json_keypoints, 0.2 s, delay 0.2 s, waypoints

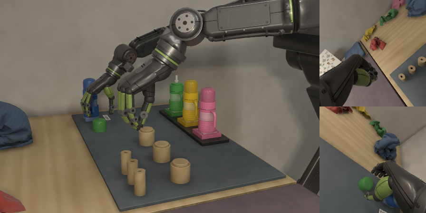R 645 -361 78, 0 0 -100, 100 1 0, 62, tips 15 8 125, 21 85 126, 4 86 126, -13 86 121, -28 88 109. L 677 181 216, -1 -1 -100, -98 18 0, 0, tips 15 -41 124, 21 -51 126, 4 -50 125, -13 -51 122, -28 -53 110. Base. Camera 903 904 470, -34 -90 -28, -93 36 -1
{"right": {"points": [645.0, -362.0, 197.9, 604.0, -361.7, 77.8, 686.3, -361.1, 77.9], "thumb": [14.8, 8.3, 124.7], "index": [20.9, 85.4, 125.6], "middle": [3.6, 86.0, 125.8], "ring": [-12.9, 85.6, 121.2], "little": [-27.7, 88.0, 109.1]}, "left": {"points": [677.6, 181.9, 335.9, 667.1, 182.5, 216.0, 686.8, 179.0, 215.9], "thumb": [14.8, -40.9, 124.4], "index": [21.2, -51.0, 125.8], "middle": [3.9, -49.6, 124.8], "ring": [-12.5, -51.2, 122.0], "little": [-27.9, -52.5, 109.5]}, "base": [0.0, 0.0, 0.000]}

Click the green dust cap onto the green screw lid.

{"right": {"points": [649.1, -362.5, 191.3, 609.3, -362.9, 71.0, 690.8, -362.4, 71.6], "thumb": [14.9, 7.9, 124.6], "index": [20.8, 85.8, 125.5], "middle": [3.6, 86.1, 125.9], "ring": [-12.8, 85.7, 121.2], "little": [-27.7, 88.1, 109.0]}, "left": {"points": [677.2, 181.1, 336.1, 666.8, 181.7, 216.2, 686.4, 178.2, 216.1], "thumb": [14.9, -44.8, 123.4], "index": [20.4, -47.9, 124.8], "middle": [3.9, -48.8, 124.7], "ring": [-12.5, -51.1, 122.0], "little": [-27.8, -52.5, 109.5]}, "base": [-0.7, 0.0, 0.000]}
